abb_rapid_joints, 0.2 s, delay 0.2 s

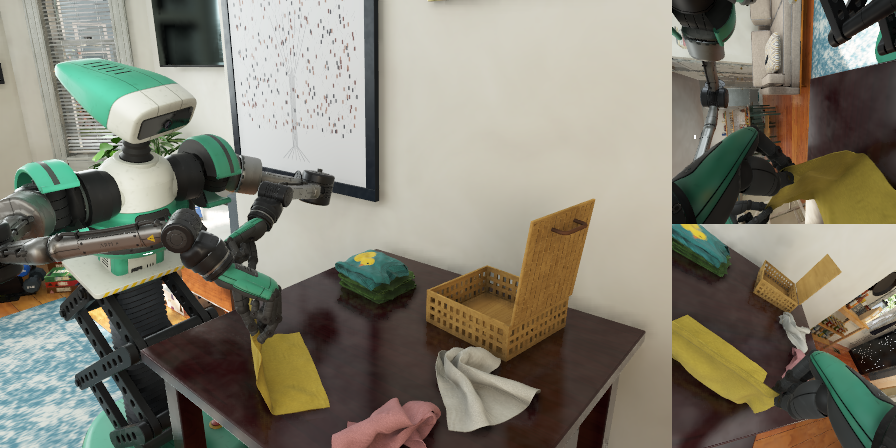R joints 107 42 -85 86 94 -59 -14, 639 -107 899, 7 -4 -100, 57 82 0, 0, tips 14 41 125, 25 48 125, 5 47 126, -10 43 56, -22 42 51. L joints 72 60 -58 134 89 -48 -70, 442 21 890, 62 -35 -71, 49 87 1, 0, tips 13 -39 125, 23 -48 125, 7 -50 125, -10 -43 56, -22 -42 51. Torso joints 140. Camera 1264 -603 1352, -63 71 -32, 75 66 -3
T_ROB_R: MoveAbsJ [106.8,42.5,-84.6,86.0,94.3,-59.1,-13.8], vmax, fine, tool0;
T_ROB_R: g_MoveTo 0.0;
T_ROB_R: Set_thumb [14.2,40.6,125.1];
T_ROB_R: Set_index [25.1,48.1,125.0];
T_ROB_R: Set_middle [5.4,47.4,125.9];
T_ROB_R: Set_ring [-9.9,43.0,55.7];
T_ROB_R: Set_little [-21.9,41.7,50.6];
T_ROB_L: MoveAbsJ [72.4,59.7,-57.9,133.7,88.8,-48.2,-69.8], vmax, fine, tool0;
T_ROB_L: g_MoveTo 0.0;
T_ROB_L: Set_thumb [13.2,-38.8,125.5];
T_ROB_L: Set_index [23.5,-48.3,125.1];
T_ROB_L: Set_middle [6.9,-50.3,124.7];
T_ROB_L: Set_ring [-10.0,-42.6,55.7];
T_ROB_L: Set_little [-21.9,-41.9,50.7];
Set_torso [140.0];

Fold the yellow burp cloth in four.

T_ROB_R: MoveAbsJ [106.6,47.1,-86.7,90.2,95.0,-56.9,-14.5], vmax, fine, tool0;
T_ROB_R: Set_thumb [17.1,60.8,117.5];
T_ROB_R: Set_index [21.1,38.7,121.5];
T_ROB_R: Set_middle [5.5,38.8,120.7];
T_ROB_R: Set_ring [-10.3,42.6,55.7];
T_ROB_R: Set_little [-21.4,41.4,50.8];
T_ROB_L: MoveAbsJ [71.1,57.2,-60.6,136.0,80.2,-46.9,-62.8], vmax, fine, tool0;
T_ROB_L: Set_thumb [16.6,-61.3,117.0];
T_ROB_L: Set_index [20.8,-38.4,120.5];
T_ROB_L: Set_middle [5.6,-42.1,120.7];
T_ROB_L: Set_ring [-10.5,-42.2,56.2];
T_ROB_L: Set_little [-21.5,-41.9,50.6];
